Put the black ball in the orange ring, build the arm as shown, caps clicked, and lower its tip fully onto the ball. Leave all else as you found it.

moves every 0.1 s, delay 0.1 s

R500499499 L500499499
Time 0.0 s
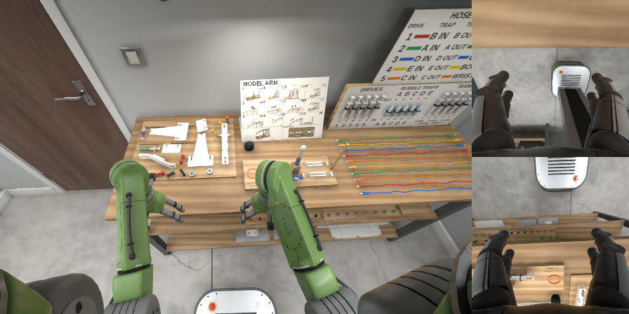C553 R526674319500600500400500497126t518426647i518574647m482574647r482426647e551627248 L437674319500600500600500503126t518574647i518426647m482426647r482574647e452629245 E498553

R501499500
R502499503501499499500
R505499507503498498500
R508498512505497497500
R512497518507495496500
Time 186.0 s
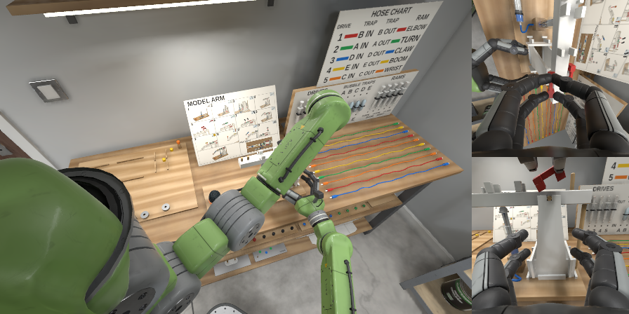C549 R555657364471500596596500529069t519458646i518543647m482543647r482456647e554645230 L552628371500592539472463588000t519506641i518496640m482490646r482512646e501605299 E529549

L500501496502498504500t500510503i500488505m500503499r500496499
L500501496501498503500t500508503
L500500497501499502500t500495499i500506498m500516493r500484493
Lt500478489i500529483m500534479r500466480
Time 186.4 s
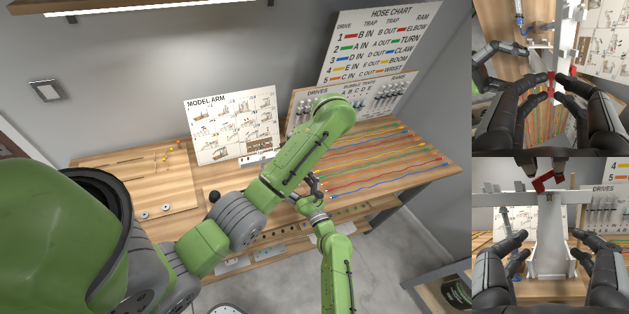C549 R555657364471500596596500529069t519458646i518543647m482543647r482456647e554645230 L552629370495592540471460587013t518515644i518487645m482489646r482514646e503605298 E529549

L499500499500500501500t500469480i500541468m500545464r500454465
Lt500478485i500531476m500544466r500456467
Lt500485491i500522485m500537475r500462476
Lt500491495i500514492m500530483r500470483
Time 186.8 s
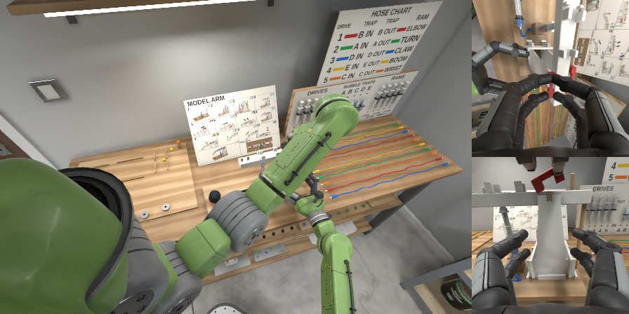C549 R555657364471500596596500529069t519458646i518543647m482543647r482456647e554645230 L552629370493591540472460587000t518506640i518497640m482491645r482512646e503604298 E529549

Lt500497499i500505498m500521490r500478490
Lt500504501i500496502m500512495r500487495
L499499499t500510504i500488506m500504499r500497499
Lt500509503
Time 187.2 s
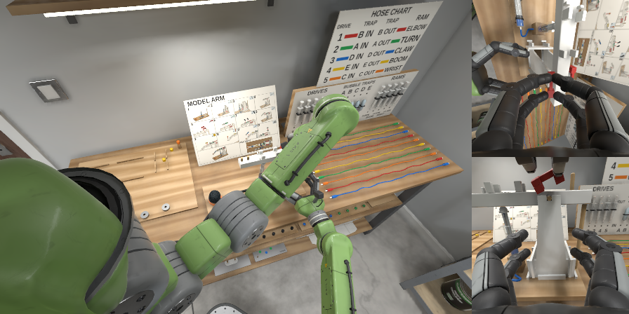C549 R555657364471500596596500529069t519458646i518543647m482543647r482456647e554645230 L552629370493591540472460587000t518509642i518494641m482489646r482513646e503605298 E529549

Lt500495498i500506497m500518491r500482492
R498499502 Lt500478488i500529481m500535477r500464478
R496499509 Lt500469481i500541468m500545464r500454465
R495499515 Lt500478486i500530477m500544466r500455467
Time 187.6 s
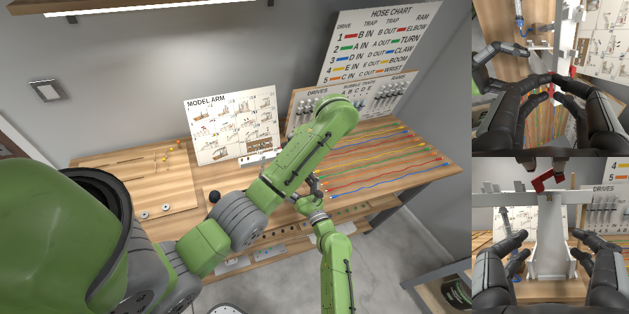C549 R555657365471500596596500529069t519458646i518543647m482543647r482456647e554645230 L552629370493591540472460587000t518507640i518496640m482490645r482513646e503604299 E529549

R495499518 Lt500485491i500522486m500537475r500462476
R495500515 Lt500491495i500514492m500530483r500470483
R496500507 Lt500498499i500505498m500521490r500478490
Lt500505502i500496502m500512495r500488495
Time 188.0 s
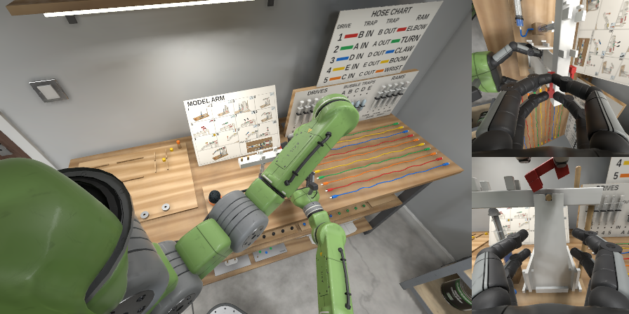C549 R553657372471500596596500529069t519458646i518543647m482543647r482456647e555644236 L552629370493591540472460587000t518506641i518496640m482490646r482513646e503604298 E529549

Lt500510504i500488506m500504499r500497499
R500498499
Rt500501501i500499500m500499500 Lt500495498i500506497m500518491r500482492
Rt500507501i500494500m500493500r500506500 Lt500478488i500529481m500535477r500464478
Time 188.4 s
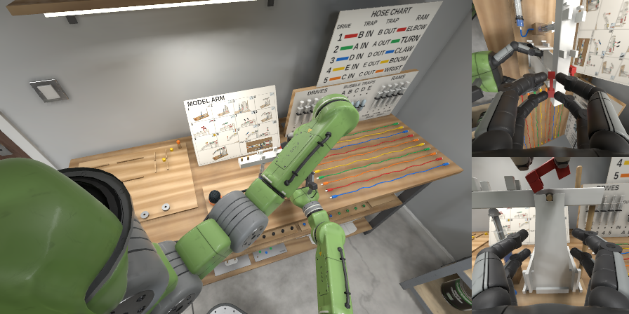C549 R553657372471500596596500529069t519458646i518543647m482543647r482456647e555644237 L552629370493591540472460587013t518516644i518486645m482489646r482514646e503604299 E529549

Rt500512500i500488499m500488500r500511499 Lt500469480i500541468m500545464r500454465
Rt500512500i500488500m500488500r500512500 Lt500478486i500530477m500543466r500455467
Rt500505500i500495500m500495500r500506500 Lt500485491i500521486m500537475r500462476
Rm500498500r500501500 Lt500491495i500513493m500530483r500470484
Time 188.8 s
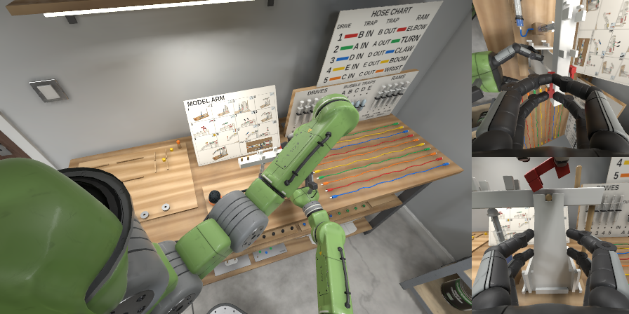C549 R553657372471500596596500529048t519468647i518532647m482536647r482464647e555644237 L552629370493591540472460587000t518506640i518497639m482491645r482512645e503604298 E529549

Rt500507498i500491498m500488498r500511498 Lt500498498i500505498m500521489r500478490
Rt500513496i500482495m500479495r500520495 Lt500504502i500496503m500512495r500488495
Rt500517495i500476493m500473492r500526493 Lt500510504i500487506m500503499r500496499
Ri500478494m500473493 Lr500496499
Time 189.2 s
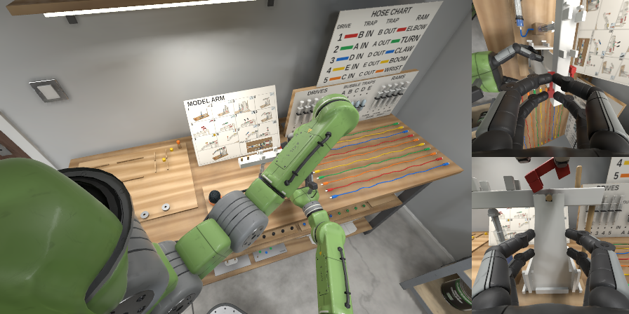C549 R553657372471500596596500529044t519470646i518530646m482535647r482465646e555644237 L552629370493591540472460587000t518509642i518494641m482490646r482513646e503604298 E529549

Lt500497499i500504498m500516493r500484493
Lt500479489i500528483m500534479r500466480
Rm500474493 Lt500468480i500541468m500545464r500454465
Lt500478486i500530478m500543467r500456468
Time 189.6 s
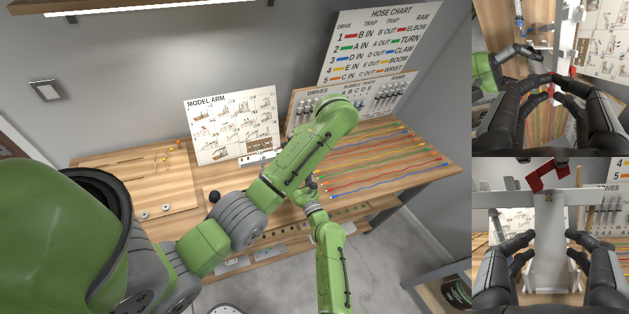C549 R553657372471500596596500529044t519470646i518530646m482535646r482465646e555644237 L552629370493591540472460587000t518507641i518496640m482490646r482513646e503604298 E529549

Lt500485491i500521486m500536475r500463476
Lt500492495i500513493m500529483r500471484
Lt500498499i500504499m500521490r500479490
Lt500505502i500495503m500511496r500489496
L501504501499499502500t500510504i500487506m500503499r500497499
L503508503497498506500r500496499
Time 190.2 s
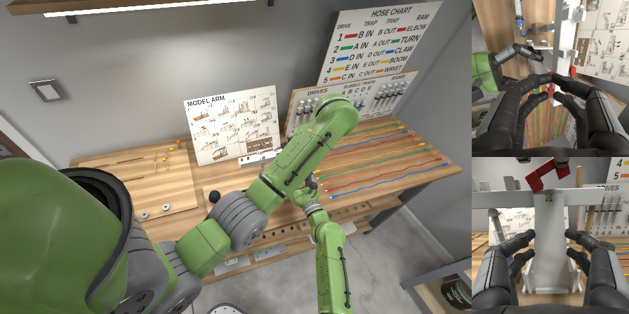C549 R553657372471500596596500529044t519470646i518530646m482535646r482465646e555644237 L552629370493591540472460587000t518508641i518495641m482490646r482513646e503604298 E529549

L504510504496498508500t500495498i500506497m500518491r500482492
L505510503496498507500t500477488i500530481m500535477r500465478
L503507501498499505500t500468480i500541468m500545464r500454465
Lt500472483i500536474r500454465
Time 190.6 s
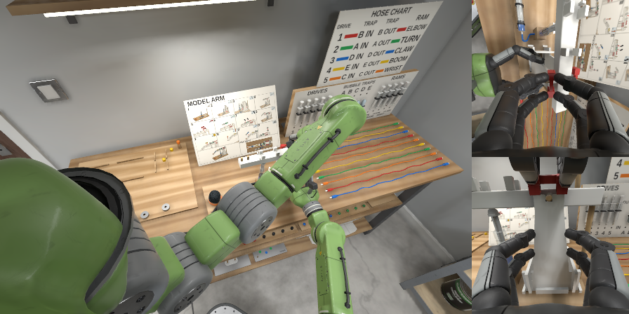C549 R553657372471500596596500529044t519470646i518530646m482535646r482465646e555644237 L553633372483592535473462588004t518511643i518491642m482490645r482513646e508600302 E529549

L499504500500500500500m500542468r500454466
Lt500474485i500534476
hold
L499503499i500535475
